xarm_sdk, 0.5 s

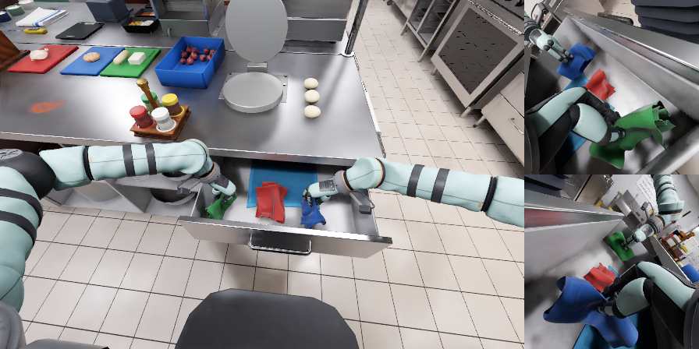R 454 -105 757, 0 14 -99, 1 99 14, 2, tips 12 24 106, 20 37 104, 2 40 106. L 444 168 752, 0 24 -97, 1 97 24, 2, tips 12 -24 105, 21 -38 104, 4 -40 105. Base. Head 6 46. Camera 156 8 1325, 57 7 -82, 10 -100 -2
right.set_servo_cartesian([453.5, -105.2, 757.0, 172.1, 0.1, 179.5])
right.set_gripper_position(23)
right.move_thumb(11.6, 24.0, 105.5)
right.move_index(19.7, 37.5, 103.9)
right.move_middle(1.7, 40.0, 106.0)
left.set_servo_cartesian([444.4, 167.9, 752.2, 166.0, -0.1, 179.2])
left.set_gripper_position(21)
left.move_thumb(11.5, -24.4, 104.8)
left.move_index(20.9, -37.6, 104.0)
left.move_middle(3.5, -40.5, 105.1)
base.move(0.0, 0.0, 0.0)
head.move(5.6, 45.8)

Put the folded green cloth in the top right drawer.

right.set_servo_cartesian([452.9, -108.8, 737.0, 171.9, 0.0, 179.0])
right.set_gripper_position(0)
right.move_thumb(14.6, 48.0, 97.5)
right.move_index(15.7, 28.4, 99.7)
right.move_middle(4.1, 33.5, 102.5)
left.set_servo_cartesian([445.6, 166.7, 734.4, 166.2, -0.2, 179.2])
left.set_gripper_position(4)
left.move_thumb(14.8, -45.2, 97.9)
left.move_index(16.1, -29.3, 99.9)
left.move_middle(4.0, -34.5, 102.0)
base.move(0.0, -0.1, 0.0)
head.move(5.7, 45.8)
